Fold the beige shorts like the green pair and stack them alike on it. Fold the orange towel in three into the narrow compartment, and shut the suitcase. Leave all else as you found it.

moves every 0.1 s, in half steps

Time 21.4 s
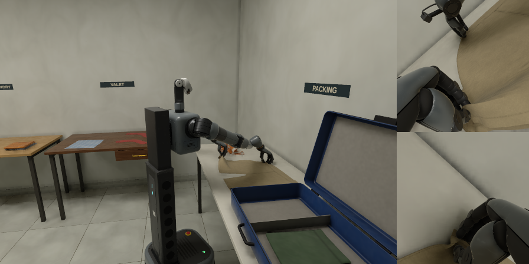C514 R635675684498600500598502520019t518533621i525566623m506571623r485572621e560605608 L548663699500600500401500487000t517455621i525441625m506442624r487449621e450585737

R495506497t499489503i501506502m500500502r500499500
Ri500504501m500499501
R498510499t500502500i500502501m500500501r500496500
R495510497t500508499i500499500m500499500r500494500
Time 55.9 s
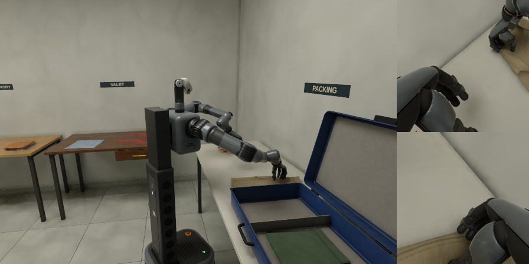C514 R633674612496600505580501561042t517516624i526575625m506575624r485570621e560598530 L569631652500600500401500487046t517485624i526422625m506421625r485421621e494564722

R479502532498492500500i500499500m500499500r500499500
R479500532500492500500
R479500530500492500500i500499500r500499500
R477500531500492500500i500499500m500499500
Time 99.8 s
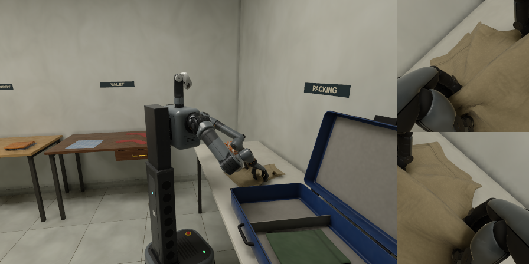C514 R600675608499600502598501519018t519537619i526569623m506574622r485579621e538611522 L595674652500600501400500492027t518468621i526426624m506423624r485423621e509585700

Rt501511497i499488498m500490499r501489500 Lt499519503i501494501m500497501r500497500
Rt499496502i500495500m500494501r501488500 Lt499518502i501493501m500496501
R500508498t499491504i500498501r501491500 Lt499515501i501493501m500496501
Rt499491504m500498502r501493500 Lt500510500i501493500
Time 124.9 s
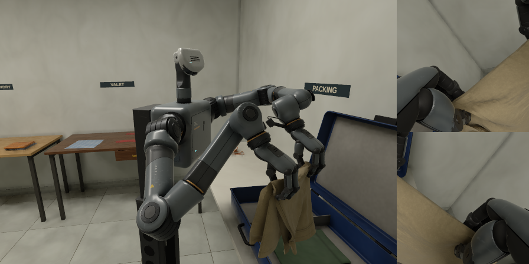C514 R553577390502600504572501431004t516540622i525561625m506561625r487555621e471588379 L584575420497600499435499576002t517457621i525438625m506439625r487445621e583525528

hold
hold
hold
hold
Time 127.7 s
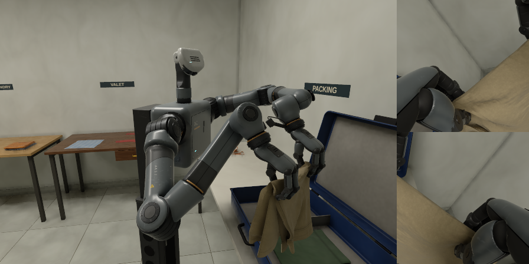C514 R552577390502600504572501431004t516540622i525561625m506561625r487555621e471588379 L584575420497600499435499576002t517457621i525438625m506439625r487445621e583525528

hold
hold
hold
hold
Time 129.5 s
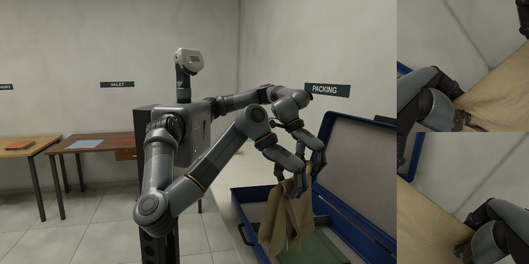C514 R560577392504600502579498439004t517540622i525561625m506561625r487555621e470581374 L588576425500600497428502569002t517457621i525438625m506438625r487445621e583524533

R554504517497480495500 L530504536497482495500
R554504519497480495500 L530504536497480495500
R554502519497480495500 L530504536497480497500
R556504519498480492500 L529504534497480497500
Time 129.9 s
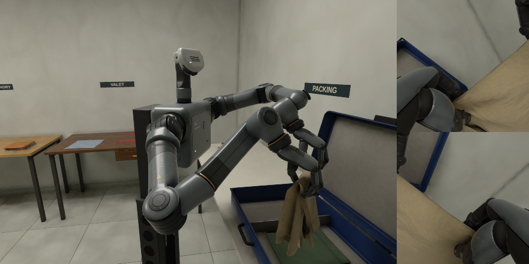C514 R572578396507600500587494451004t517540622i525561625m506561625r487554620e477579373 L595577432504600494419506558002t517457621i525438625m506438625r487445621e583523539

R556504519498480492500 L529504534497480495500
R554504519499480494500 L529504532499480494500
R555502521499482494500 L529504532499480496500
R555502521499482494500e539512517 L529502532499480496500
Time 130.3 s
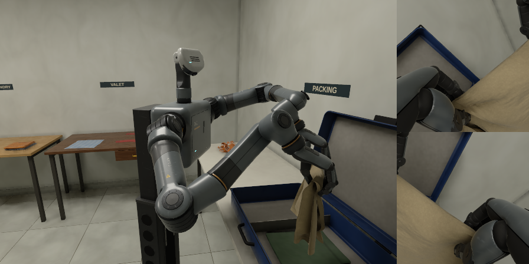C514 R584579399511599500593490463004t517540622i525561625m506561625r487554620e484579375 L602578439508599493411510545002t516457621i525438625m506438625r487445621e583522543

R555504521499480494500e538514519 L526504530499482494500
R555504521499480494500 L526504530499482494500
R555504521499480494500 L526504529499480494500
R553504522499482494500 L525502527499480496500
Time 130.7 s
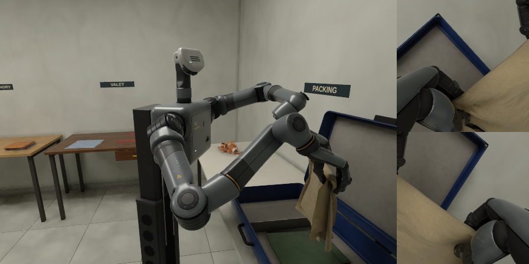C514 R596581404514599501597487477004t517540622i525561625m506561625r487554620e492580378 L608579445513599493406514532002t516457621i525438626m506438625r487445621e582522546

R553502522498482492500 L525502527499482496500
R553502522500482492500 L526504529499482494500
R553504522500482494500 L526504529499482494500
R552504524500482494500 L525504527501482496500
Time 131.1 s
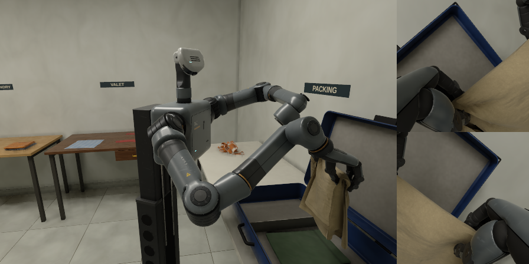C514 R608582408518598503598483490004t517541622i525561625m506561625r487554620e500580381 L614580451517598494403518519002t516457621i525438625m506438625r487445621e582522548

R551502522500482494500 L525504525501482496500
R551504522500482494500 L524504523499482494500
R551502522500482494500 L524502523499482494500
R549502523499482494500 L524502523501482496500
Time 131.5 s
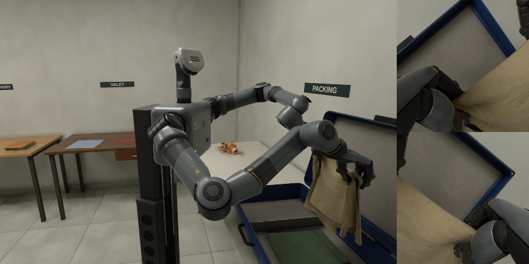C514 R620583413521598505598479503004t518541622i525561625m506561625r487554620e507578385 L620581456521598496402521506002t515457621i525438625m506438625r487445621e582522549

R545502522499484496500 L522502521501484496500
R537502517501488496500 L517502516501486496500
R528502513501490496500 L511502512501490496500
R514500507 L506500507500494498500
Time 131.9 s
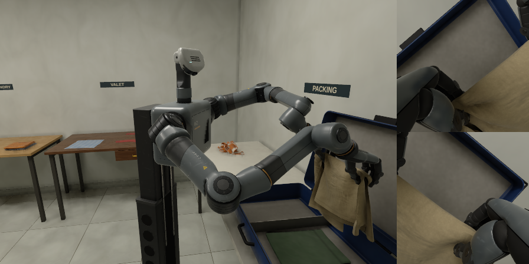C514 R628583417523597507596477513004t518541622i525561625m506561625r487554620e513576388 L624582460524597499403524496002t515457621i525438625m506438625r487445621e582523548

hold
R498498500
hold
hold
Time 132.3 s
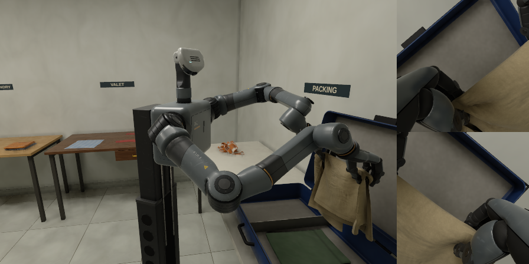C514 R629583417523597507596476514004t518541622i525561625m506561625r487554620e514576389 L624582460524597498403524495002t515457621i525438625m506438625r487445621e582523548

Ri498477490
hold
R496500501
hold
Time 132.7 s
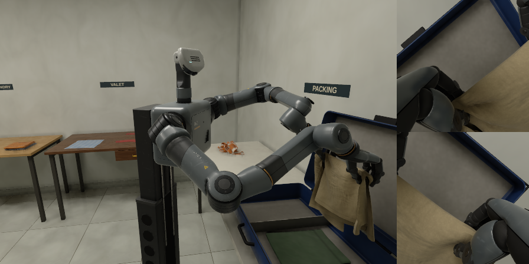C514 R629584417523597508596476514004t518541622i525561625m506561625r487554620e514576389 L625582460524597498403524495002t515457621i525438625m506438625r487445621e582523548

R498498500
hold
hold
hold
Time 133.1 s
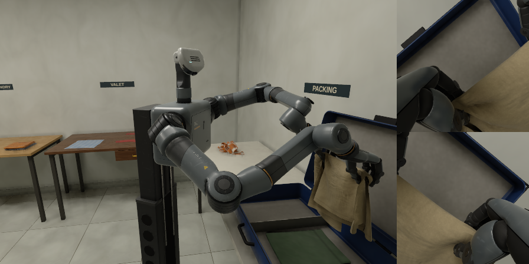C514 R629584417523597507596476514004t518541622i525561625m506561625r487554620e514576389 L624582460524597498403524495002t515457621i525438625m506438625r487445621e582523548

hold
hold
hold
hold
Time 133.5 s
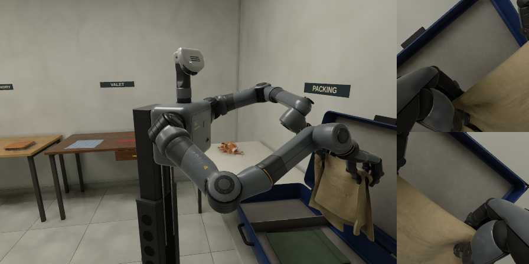C514 R629583417523597507596476514004t518541622i525561625m506561625r487554620e514576389 L624582460524597498403524495002t515457621i525438625m506438625r487445621e582523548

hold
hold
hold
hold
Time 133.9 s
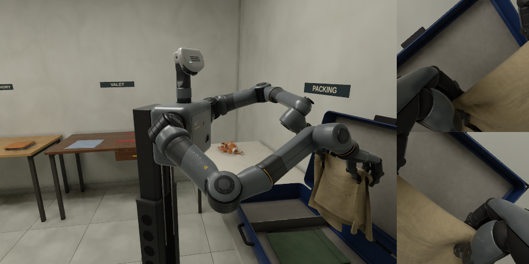C514 R629584417523597507596476514004t518541622i525561625m506561625r487554620e514576389 L624582460524597498403524495002t515457621i525438625m506438625r487445621e582523548

hold
hold
hold
hold
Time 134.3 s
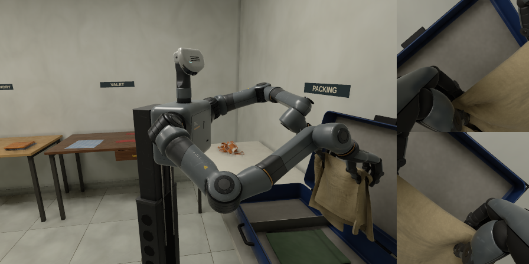C514 R629583417523597507596476514004t518541622i525561625m506561625r487554620e514576389 L624582460524597498403524495002t515457621i525438625m506438625r487445621e582523548

hold
hold
hold
hold
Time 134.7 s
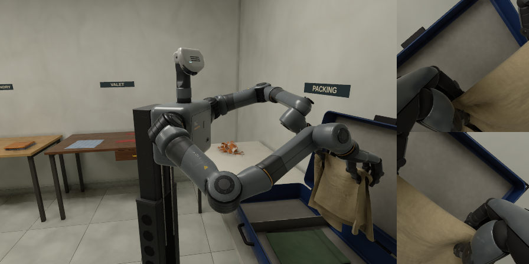C514 R629583417523597507596476514004t518541622i525561625m506561625r487554620e514576389 L624582460524597498403524495002t515457621i525438625m506438625r487445621e582523548

hold
hold
hold
hold
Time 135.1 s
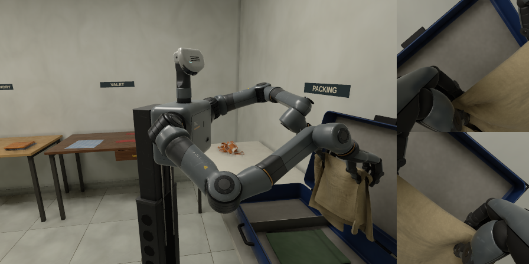C514 R629583417523597507596476514004t518541622i525561625m506561625r487554620e514576389 L624582460524597498403524495002t515457621i525438625m506438625r487445621e582523548

hold
hold
hold
hold
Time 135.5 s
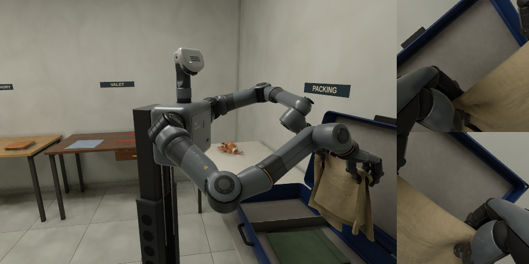C514 R629583417523597507596476514004t518541622i525561625m506561625r487554620e514576389 L624582460524597498403524495002t515457621i525438625m506438625r487445621e582523548

hold
hold
hold
R505506503 L505506503
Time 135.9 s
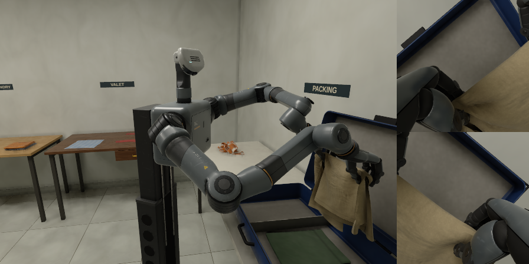C514 R629584417523597507596476514004t518541622i525561625m506561625r487554620e514576389 L625582460524597498403524495002t515457621i525438625m506438625r487445621e582523548

R512514507501498498500 L512514505
R519520510 L519522510500500498500
R521526509500500498500 L521528511499500496500
R521528511499500496500 L521530511
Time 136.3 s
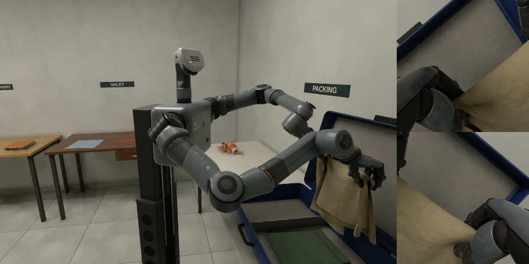C514 R633589419524597508596475514004t518541622i525561625m506561625r487554620e515577391 L629587462526597498404526495002t515457621i525438625m506438625r487445621e583525549

R521532511501500496500 L521532509501500498500
R522534507501500496500 L520534507501500496500
R522534505 L522534505
R522536505501500496500 L522536505499500496500
